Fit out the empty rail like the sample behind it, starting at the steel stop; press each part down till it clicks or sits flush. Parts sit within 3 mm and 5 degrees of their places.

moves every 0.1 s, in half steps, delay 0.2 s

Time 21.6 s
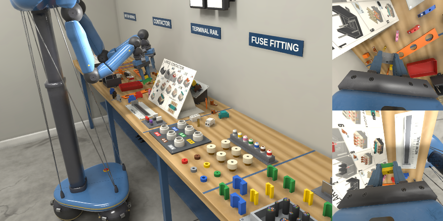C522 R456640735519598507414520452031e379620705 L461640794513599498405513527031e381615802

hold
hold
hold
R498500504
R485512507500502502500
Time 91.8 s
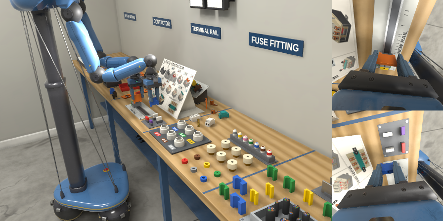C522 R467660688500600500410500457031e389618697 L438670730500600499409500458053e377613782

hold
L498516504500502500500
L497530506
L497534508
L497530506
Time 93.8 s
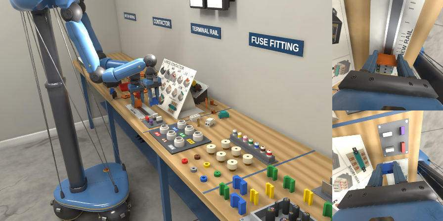C522 R467660688500600500410500457031e389618697 L438679732500600500409500459053e377613783

hold
hold
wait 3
L500498500500500500510
hold
hold
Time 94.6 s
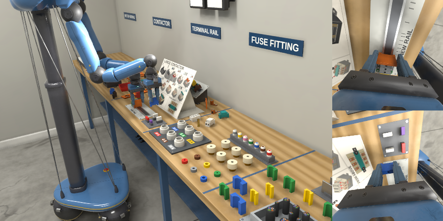C522 R467660688500600500410500457031e389618697 L438679732500600500409500459053e377613783

hold
hold
L498500502
hold
hold
hold
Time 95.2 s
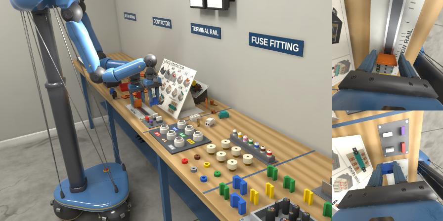C522 R467660688500600500410500457031e389618697 L438679732500600500409500459063e376613783

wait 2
L500486498
L503466494
L491454513500508500500
L467452545500520500477
R491498513 L451466570500528500500
R479498534 L443486585500532500500
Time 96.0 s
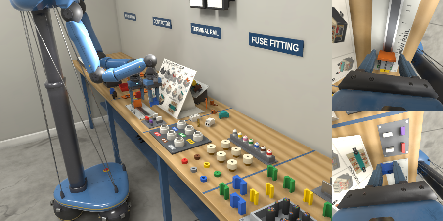C522 R467661688500600500410500457031e389618697 L435670736500600500406500465063e373615787

R462498555 L439498590500534500500
R449498573500502500500 L439502590502534500500
R444496583 L439504590502534500500
R441498585 L439504588502534500500
R441498585 L439502586502534500500
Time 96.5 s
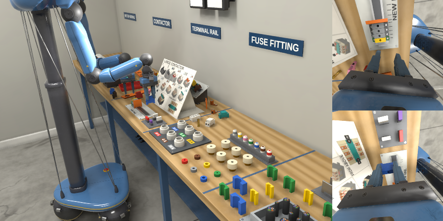C522 R456660704500600500410500457031e379620701 L419669760500600499400500497040e352621804

R441498585 L441502587500534500500
R446512579502502500500 L441502589500534500500
R453534570 L441502589502534500500
R469546545 L441502587502534500500
R488548519 L441502587502534500500
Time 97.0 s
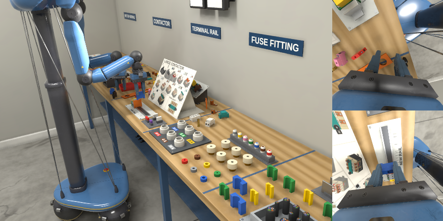C522 R442662724501600500409501458031e367621700 L404669782501600499403501526040e328618815

R500536504 L443502587502534500500
R500516498500500500500 L445502585502532500500
L451502574502528500500
L462502557502522500500
L479502534502514500500
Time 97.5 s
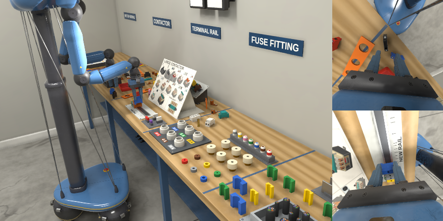C522 R439671728500600500409500458031e365621699 L387670806500600499416501555040e306610804

L495500514
hold
hold
hold
hold
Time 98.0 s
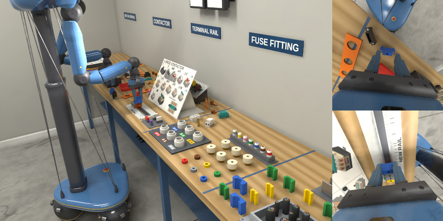C522 R440671728500600500409500458031e365621699 L383670812500600500422500562040e304609799

L498500500
hold
hold
R500502502 L500502500
R499518506 L500514500
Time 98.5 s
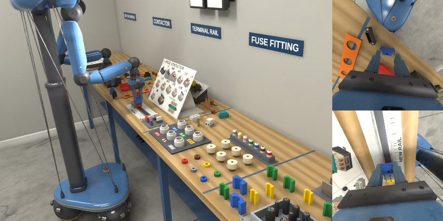C522 R439671728500600500409500458031e365621699 L383670812500600500421500562040e304609799

R497532510502500502500 L498528500502498500500
R495534508 L498534500
R498530504 L498534498
R500524502 L498530500
R500520500 L498526500
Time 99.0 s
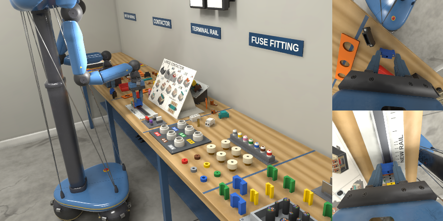C522 R439678730499600501409500458031e365621699 L383677811500600501421500561040e304609800

R500522498 L500514500
R500528498 L504504500500500500460
R500516498
R500504498 L506500499
R500502498
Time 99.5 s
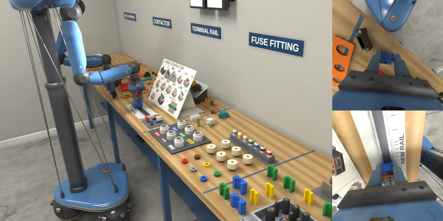C522 R439679730500600501409500458031e366621699 L382681812500600500421500561037e305609799

hold
hold
hold
hold
hold
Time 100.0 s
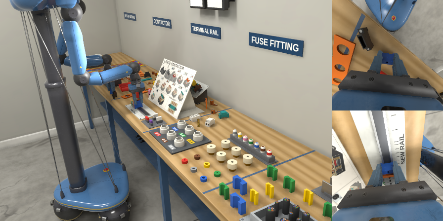C522 R439679730500600501409500458031e365621699 L383681812500600500421500561031e305609800

hold
hold
hold
L502498498
hold
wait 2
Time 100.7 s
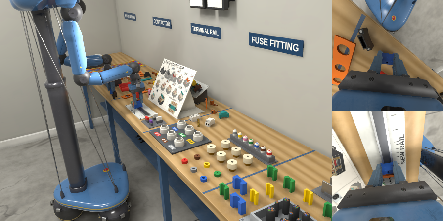C522 R439679730500600501409500458031e365621699 L383680811500600500421500561031e305609800

R500500500
hold
hold
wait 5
R500500500500500500510 L500478500
L500452500
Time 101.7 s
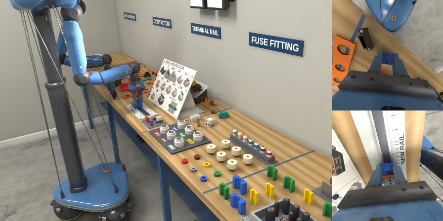C522 R439679730500600501409500458031e365621699 L383680811500600500421500561031e305609800

L502426496500498500500
L509412489500494500500
L529428471500484502500
R500496500 L549454449500472502500
R502478498 L562478438498466500500
